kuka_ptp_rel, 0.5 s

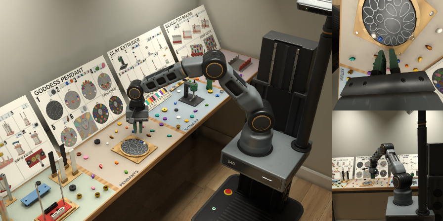R joints 57 35 83 8 63 81, 365 -422 845, 9 7 -99, 63 -78 0, 12. Torso joints 359. Base. Camera 1399 518 1879, -66 -50 -56, -60 80 0

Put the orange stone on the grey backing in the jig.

PTP_REL {A1 13.28, A2 16.40, A3 -23.27, A4 22.13, A5 15.94, A6 -12.00}
GRIP(28.0)
